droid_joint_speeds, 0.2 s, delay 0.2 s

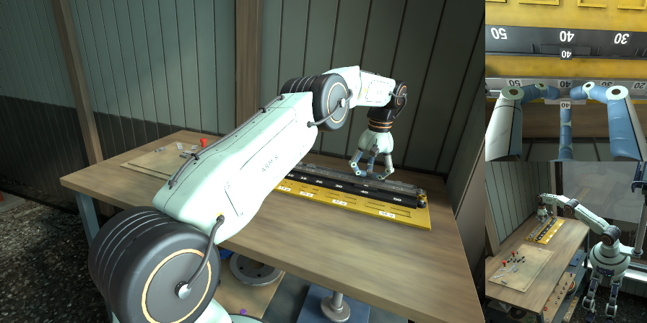R joints 108 66 37 12 79 -82, -233 -676 41, 2 -3 -100, 88 -48 3, 22, tips 0 -19 132, 15 7 132, -18 10 132. Torso joints 166. Base. Camera -247 171 414, 43 -81 -40, -88 -47 0

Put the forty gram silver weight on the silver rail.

[-0.01, -0.05, 0.22, 0.01, -0.21, 0.02, 0.95, 0.000, 0.000, 0.000, 0.000, 0.000, 0.000, 0.000, 0.000, 0.000, 0.000, 0.000, 0.000, 0.00]
